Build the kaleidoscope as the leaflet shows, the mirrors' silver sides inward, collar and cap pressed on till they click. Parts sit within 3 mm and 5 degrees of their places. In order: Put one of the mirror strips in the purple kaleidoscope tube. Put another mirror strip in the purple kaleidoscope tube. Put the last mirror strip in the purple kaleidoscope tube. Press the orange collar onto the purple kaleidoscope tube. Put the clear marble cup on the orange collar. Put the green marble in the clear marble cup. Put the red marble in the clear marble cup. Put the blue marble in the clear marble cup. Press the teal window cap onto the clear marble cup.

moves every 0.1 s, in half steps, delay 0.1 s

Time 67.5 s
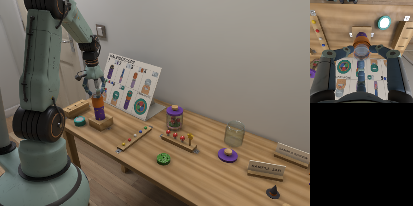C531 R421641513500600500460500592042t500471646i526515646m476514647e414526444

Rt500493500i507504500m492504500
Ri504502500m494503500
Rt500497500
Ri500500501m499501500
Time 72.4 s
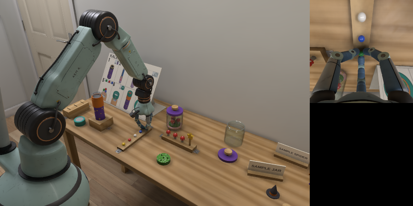C531 R480682498500600500460500592012t500487647i512506647m487507647e447549460

Ri495497497
R499488501m507495496
R499464501t500507497i494496497m508495496
R496434502t500506497i495496497m507495496
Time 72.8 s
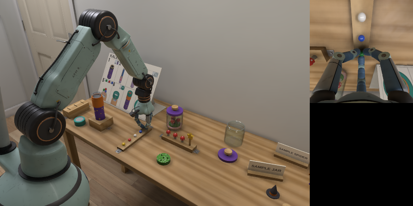C531 R480680498500600500460500592010t500488647i511507646m487507647e446548460

R489408501500498500500t500505498m506496497
R476396506
R461394511499496501500m507495496
R441402514499496501500t500506497i494496497
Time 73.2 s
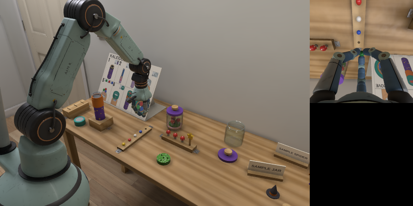C531 R477659499501600500459500591010t500488647i511506646m488508647e438538452

R426412517500496500500t500507496i493496496m508494495
R413426519500496500500
R402440522499496501500t500507497
R395454524499496501500m507494496
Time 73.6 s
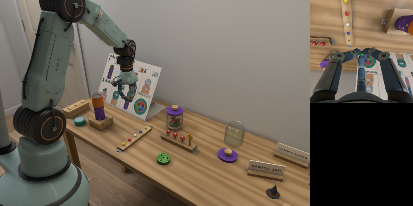C531 R460641503501600500456500590010t500488647i511506646m488507647e426528443

R392462527500496503500
R390464527500496503500
R389464524
R395476524500496500500
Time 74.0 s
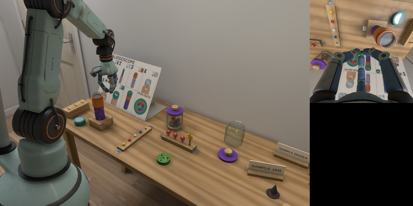C531 R436633509501600500454500589010t500488647i511506646m488507647e417525438

R404498524
R430520518500498503500
R465534509
R489534503t500506497i495496497m506495496
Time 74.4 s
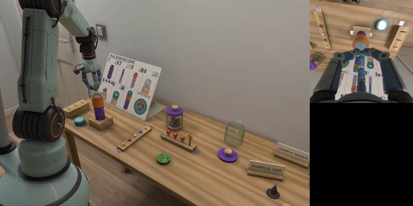C531 R419633513501600500452500588010t500488647i511506646m488507647e413524439

Rt500505498i496497498m505496497
R501506499
Rm506495497
R500500500
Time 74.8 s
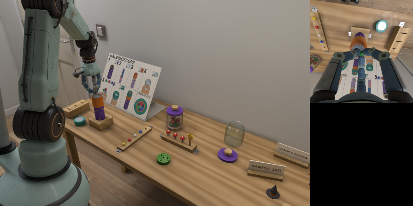C531 R418637513500600500452500588010t500488647i511507646m487507647e413525441

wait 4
R501500499
hold
hold
hold
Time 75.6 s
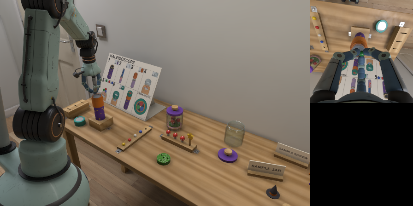C531 R418637513500600500452500588010t500488647i511507646m487507647e413525441

Rt500503499i498498499m503498499
Rt500499500i499500500m501500500
Rt500498500i502501500m498501500
Rt500496500i504502500m496502500
Rt500489499i509505499m491505499
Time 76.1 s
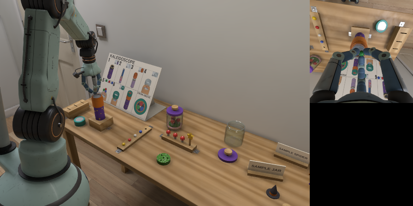C531 R418637513500600500452500588013t500486648i513507647m486508647e413525441

Rt500491499i507504500m493504499
Rm497502500
hold
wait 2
R504474496500502500500
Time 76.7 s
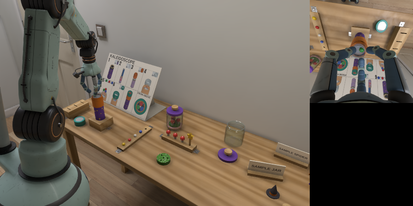C531 R418637513500600500452500588030t500477647i520511646m480512647e413525441

R515454486500504500500t500501500
R546478461500512500500
R575518438500522500500
R588544426500530500500
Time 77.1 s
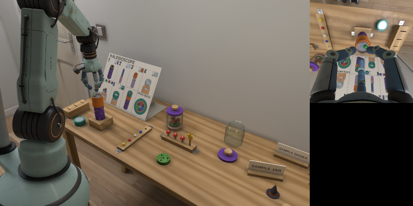C531 R423631509500600500456500590029t500478647i520511646m480512647e414523436

R589556424499534499500
R591560423499536499500
R591564423499536499500
R588566423499536499500
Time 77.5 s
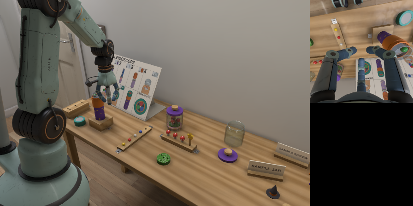C531 R442642493499600500479499598029t500478647i520511646m481512647e417523432

R581570431499536499500
R566584444499530499500
R546594461499524499500
R526584477500516497500
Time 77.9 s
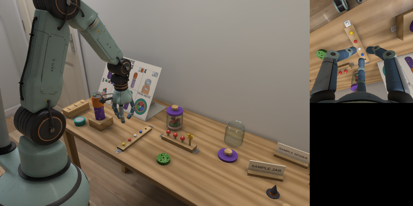C531 R459658478499600500504500600029t500478647i520511646m481511647e426526437

R511558491
R501532496
R499512499500500500500
hold
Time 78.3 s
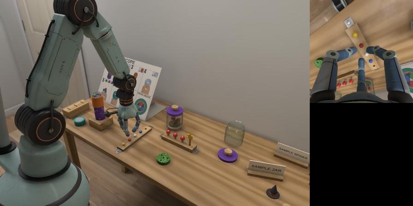C531 R462671475500600500511500599029t500478647i520511646m481511647e434532445

hold
hold
R500522500
R499544499
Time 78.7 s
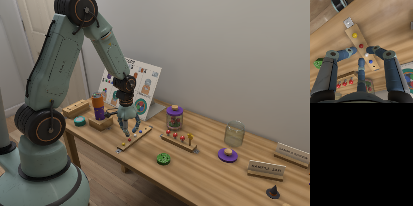C531 R462672475500600500511500599029t500478647i520511646m481511647e434532445

R497548500
R499538501
R500524500
hold
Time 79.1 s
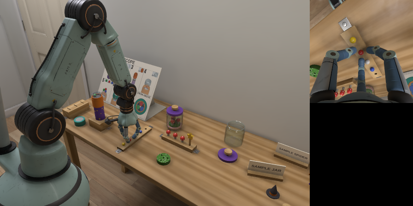C531 R462681475500600500511500599029t500478647i520511646m481511647e439538451

hold
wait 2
Rt500505500i496498500m505497500
hold
Rt500505500i496498500m505497500
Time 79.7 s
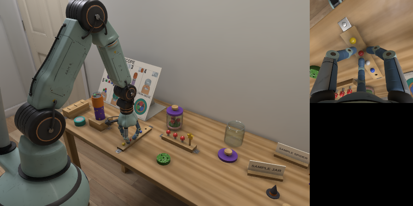C531 R462682475500600500511500599027t500479647i519511647m481511647e440538451

Rt500505500i496498500m505497500
Rt500505500i496498500m505497500
Rt500505500i496497500m505497500
Ri496497500m501499499
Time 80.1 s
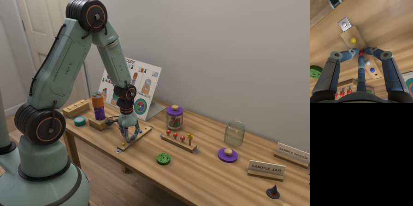C531 R462682475500600500511500599015t500485647i515508647m487508647e440538451

Rt500500499i496497500
Ri495498500
Rt500503499i498499499m504498499
Rt500507498i495497497m508495497
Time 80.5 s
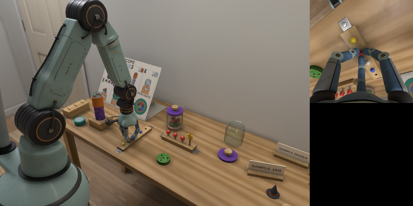C531 R462682475500600500511500599012t500486647i511506647m487508647e440538451

Ri496498497m507496497
R500486500t500505498
R500460500m506496497
R496430504i495497497
